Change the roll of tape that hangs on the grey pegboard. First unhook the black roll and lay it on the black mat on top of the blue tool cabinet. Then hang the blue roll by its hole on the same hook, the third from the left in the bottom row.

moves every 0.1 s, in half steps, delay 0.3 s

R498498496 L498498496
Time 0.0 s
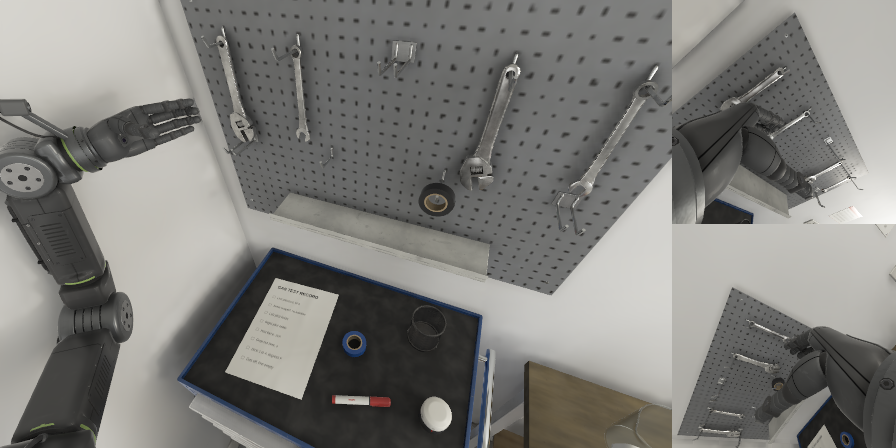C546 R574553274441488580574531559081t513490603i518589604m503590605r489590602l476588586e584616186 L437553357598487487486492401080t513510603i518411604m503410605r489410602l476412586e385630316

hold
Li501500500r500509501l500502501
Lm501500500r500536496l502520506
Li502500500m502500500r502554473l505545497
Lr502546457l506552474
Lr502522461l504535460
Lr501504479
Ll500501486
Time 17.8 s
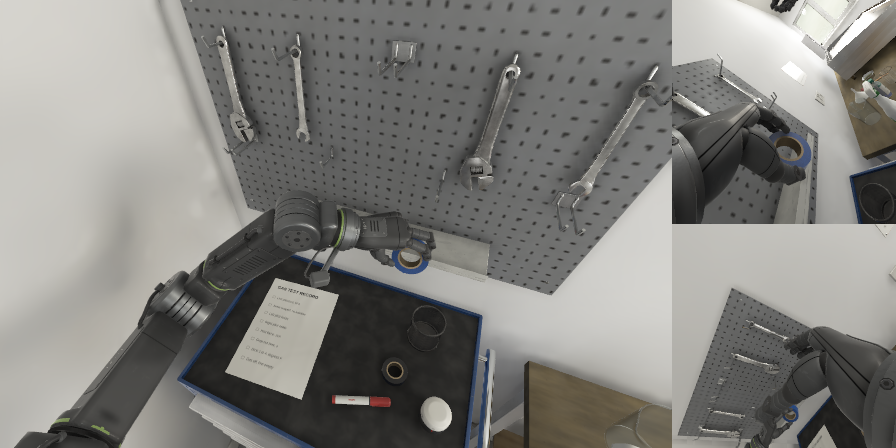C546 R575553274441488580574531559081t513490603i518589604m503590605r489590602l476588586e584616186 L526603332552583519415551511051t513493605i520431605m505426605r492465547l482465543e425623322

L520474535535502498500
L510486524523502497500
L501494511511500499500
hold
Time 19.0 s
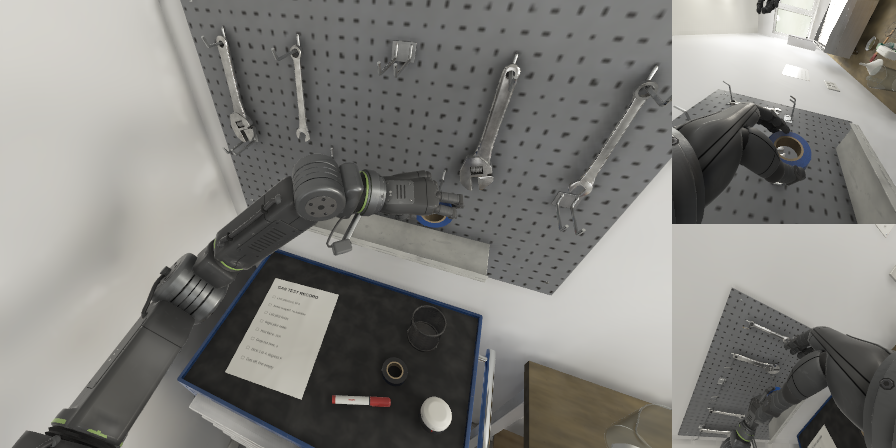C546 R575553274441488580574531559081t513490603i518589604m503590605r489590602l476588586e584616186 L535589342554571545416544531051t513493605i520431605m505426605r492465547l482465543e433612322

L510500533
L510498531
L507504530
L507514526
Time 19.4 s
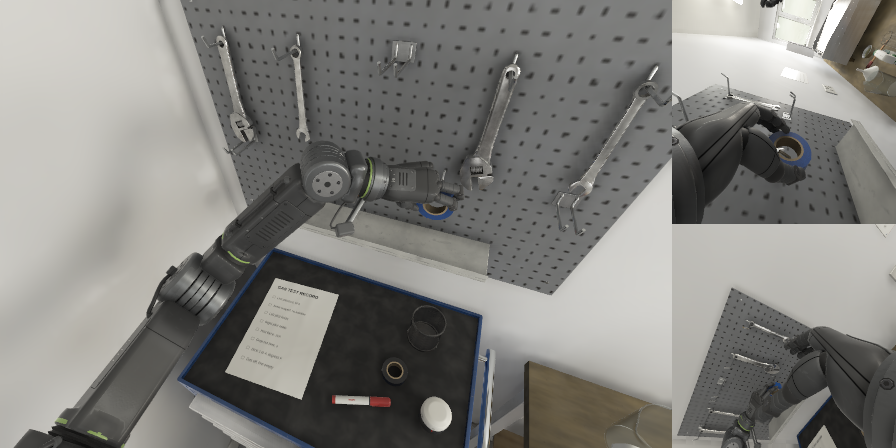C546 R575553274441488580574531559081t513490603i518589604m503590605r489590602l476588586e584616186 L537590348555574539417545534051t513493605i520431605m505426605r492465547l482465543e436610321

L503526519
L501534511
L497526504
hold
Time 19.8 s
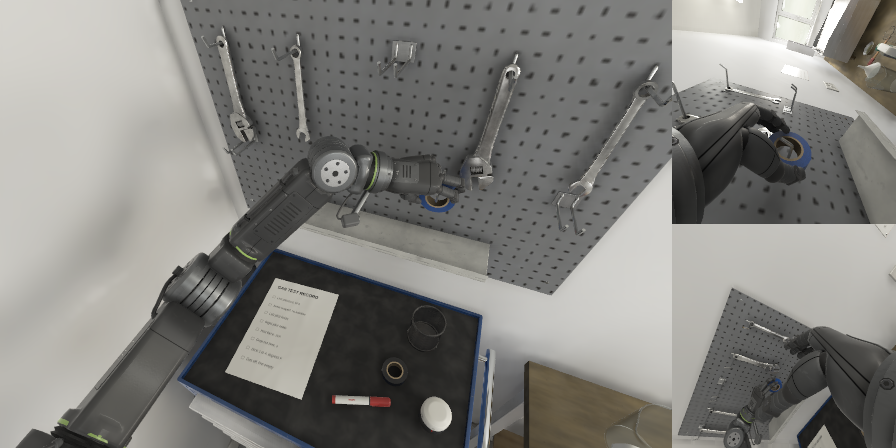C546 R575553274441488580574531559081t513490603i518589604m503590605r489590602l476588586e584616186 L539591354556573539417545534051t513493605i520431605m505426605r492465547l482465543e440609319

hold
hold
hold
hold
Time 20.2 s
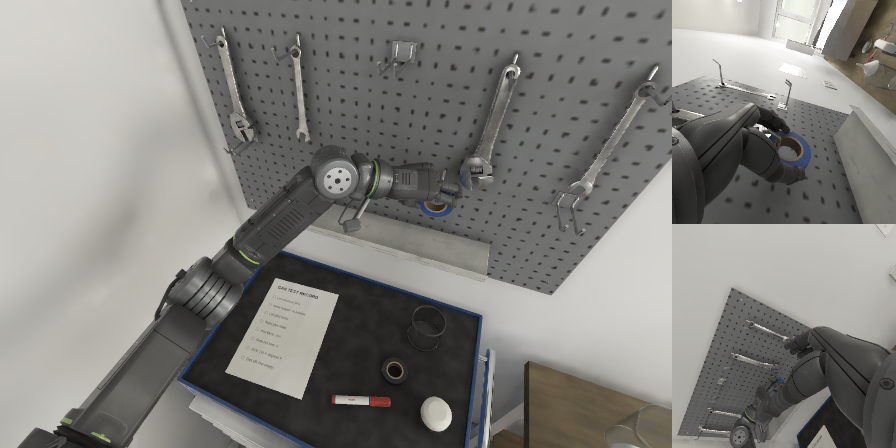C546 R575553274441488580574531559081t513490603i518589604m503590605r489590602l476588586e584616186 L539596355556573539417545534051t512493605i520431605m505426605r492465547l482465543e440612319

hold
Lt500491499i499502500m501507499
Lt500501500i500501500m500501500
Li500499500m500499500
Lt500501500i500498500m500498500
Lt500502500i500497500m500498500
Lt500503500i500496500m500498500
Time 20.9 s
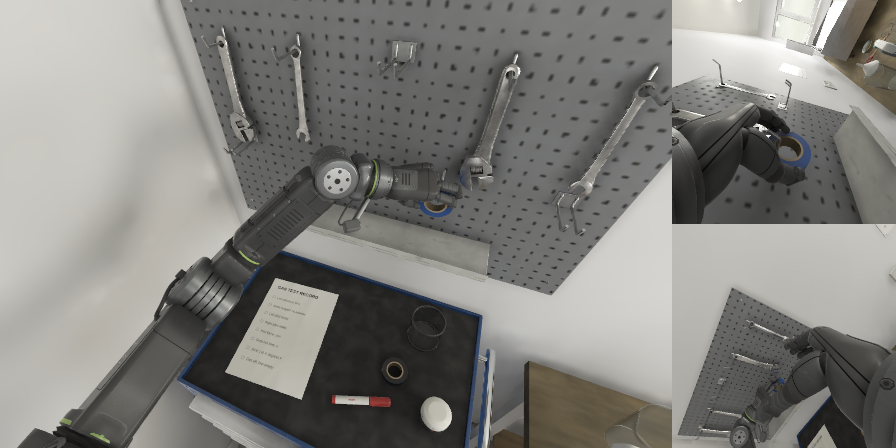C546 R575553274441488580574531559081t513490603i518589604m503590605r489590602l476588586e584616186 L539596355555573539417545534053t512494605i520431605m505425605r492465547l482465543e440612319

Lt500508500i500488500m500492500r500501502l500501503
Lt501508500i500488500r500501505
Lm500496500l500501505
hold
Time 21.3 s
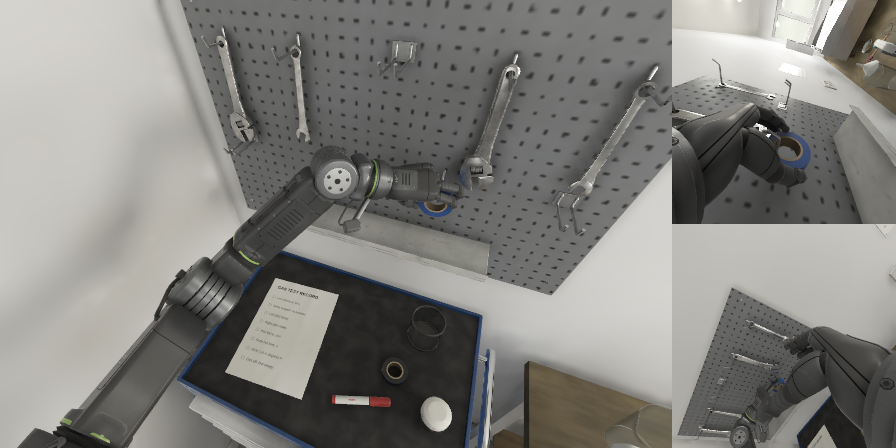C546 R575553274441488580574531559081t513490603i518589604m503590605r489590602l476588586e584616186 L539596355555573539417545534057t512496605i520429605m505423605r492465547l482465543e440612319

L490490494t500505499i499495500m500496500r500500502
L479476486r500501503l501501502
L463458472l501501502
L448444453l500500501e457480513
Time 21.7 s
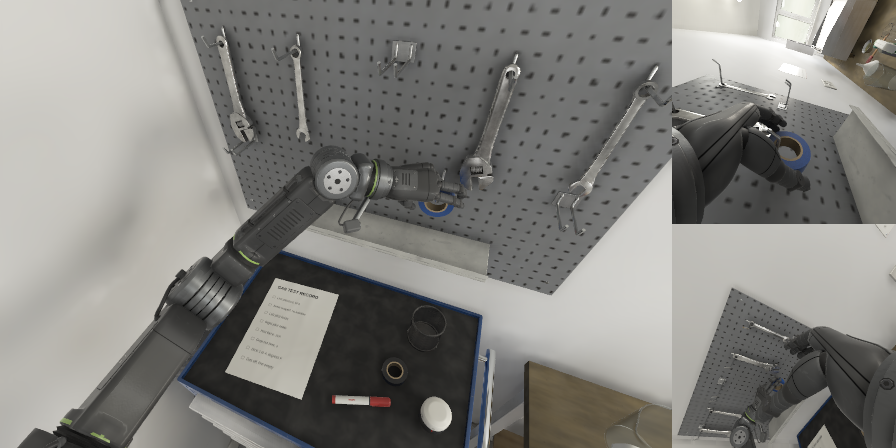C546 R575553274441488580574531559081t513490603i518589604m503590605r489590602l476588586e584616186 L539596355555573539417545534074t513504605i520417605m505417605r492466552l482466547e440612319

L439442435t500501500l500500501
L439448422
L447462424
L458472436
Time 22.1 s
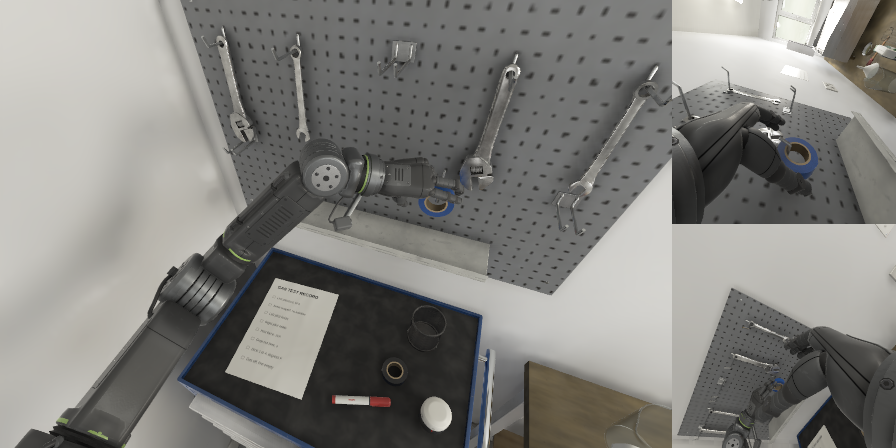C546 R575553274441488580574531559081t513490603i518589604m503590605r489590602l476588586e584616186 L535590350555573539417545533080t513508604i520413605m505412605r492467555l482467549e435610321

L473484458
L484492479
L493496490
hold
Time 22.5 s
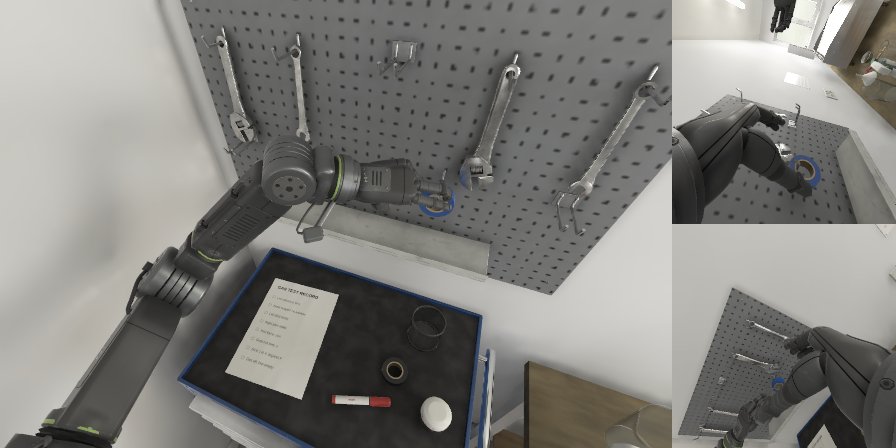C546 R574553274441488580574531559081t513490603i518589604m503590605r489590602l476588586e584616186 L525582338556573540417545533080t512509604i520413605m505412605r492467555l482467550e427608323

hold
hold
hold
hold
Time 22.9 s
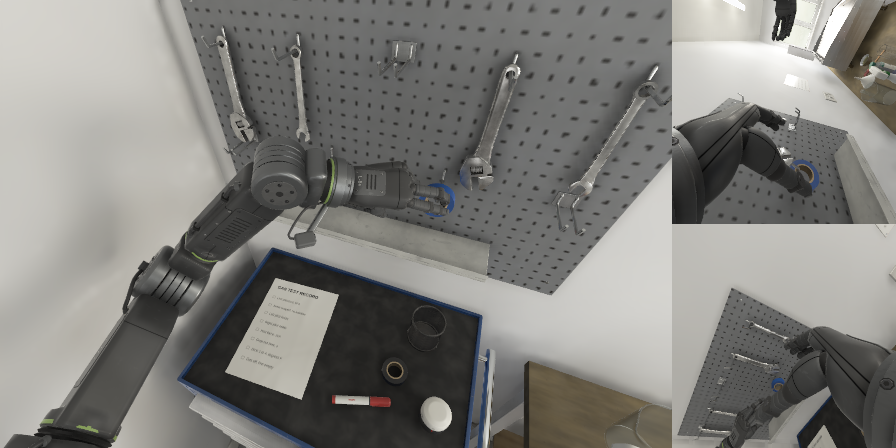C546 R575553274441488580574531559081t513490603i518589604m503590605r489590602l476588586e584616186 L524581335555573539417545534080t512509604i520413605m505412605r492467555l482467550e426608323

hold
hold
hold
hold
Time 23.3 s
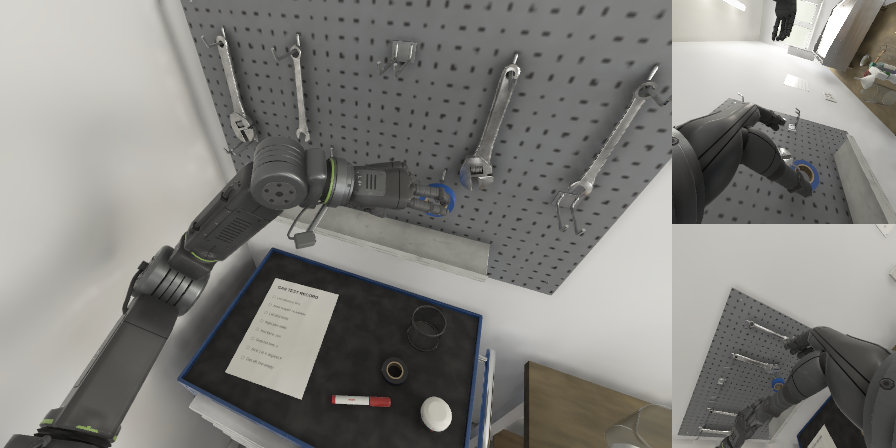C546 R575553274441488580574531559081t513490603i518589604m503590605r489590602l476588586e584616186 L524581335555573539417545534080t512509604i520413605m505412605r492467555l482467550e426608323

hold
hold
hold
hold
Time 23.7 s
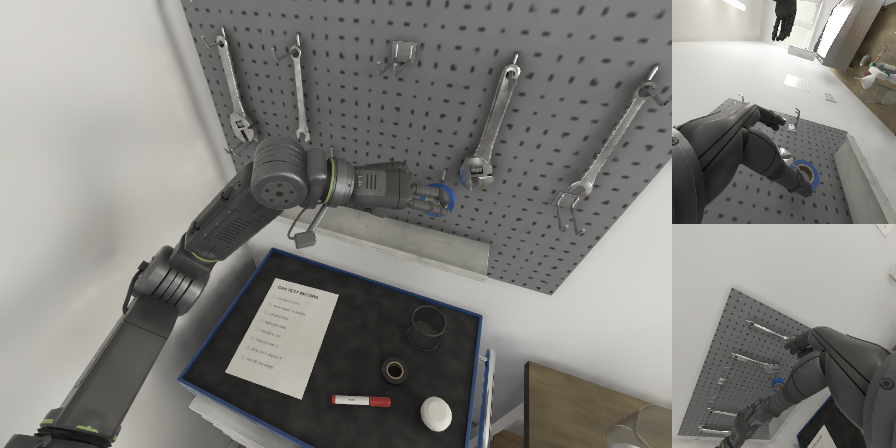C546 R575553274441488580574531559081t513490603i518589604m503590605r489590602l476588586e584616186 L524581335555573539417545534080t512509604i520413605m505412605r492467555l482467550e426608323

done
